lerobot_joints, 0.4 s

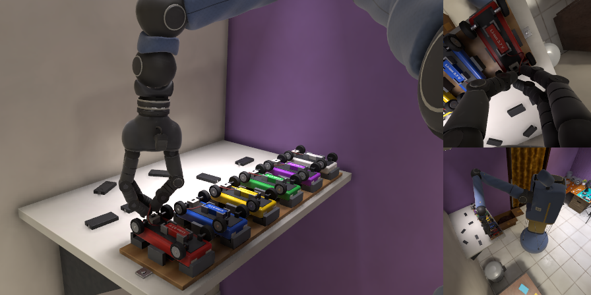R joints 8 111 -18 129 -65 12 111, 468 -572 893, 5 7 -100, 96 28 7, 0, tips 0 -10 175, 15 14 178, -15 1 175. Torso joints 589. Base. Camera 356 109 1231, -4 -95 -31, -100 3 3
{"j1.pos": 7.9, "j2.pos": 111.3, "j3.pos": -17.5, "j4.pos": 129.5, "j5.pos": -65.0, "j6.pos": 12.0, "j7.pos": 111.4, "grip.pos": 0, "thumb_x.pos": 0.0, "thumb_y.pos": -10.1, "thumb_z.pos": 175.1, "index_x.pos": 15.2, "index_y.pos": 14.1, "index_z.pos": 178.3, "middle_x.pos": -15.2, "middle_y.pos": 1.4, "middle_z.pos": 174.6, "t1.pos": 589.0, "forward.pos": 0.0, "left.pos": 0.0, "turn_left.pos": 0.0}

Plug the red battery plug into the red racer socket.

{"j1.pos": 8.1, "j2.pos": 111.5, "j3.pos": -17.3, "j4.pos": 129.6, "j5.pos": -65.1, "j6.pos": 12.5, "j7.pos": 111.5, "grip.pos": 0, "thumb_x.pos": 0.0, "thumb_y.pos": 3.0, "thumb_z.pos": 169.0, "index_x.pos": 15.2, "index_y.pos": -5.8, "index_z.pos": 169.3, "middle_x.pos": -15.2, "middle_y.pos": -4.0, "middle_z.pos": 172.1, "t1.pos": 589.0, "forward.pos": 0.0, "left.pos": 0.1, "turn_left.pos": 0.0}
